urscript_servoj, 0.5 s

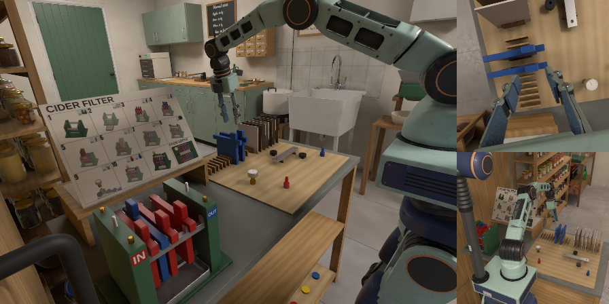R joints -15 58 -21 54 4 70 86, 691 -7 229, 2 -24 -97, -99 -10 1, 48. Torso joints 445. Base. Camera -2 723 486, 65 -66 -38, -72 -69 -4
servoj([-0.2535, 1.0105, -0.3690, 0.9384, 0.0768, 1.2204, 1.4949])
rq_move(166)
set_torso([0.445])
set_base([0.000, 0.000, 0.0000])

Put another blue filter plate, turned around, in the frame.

servoj([-0.2327, 1.1164, -0.3705, 0.9175, 0.0993, 1.1488, 1.5565])
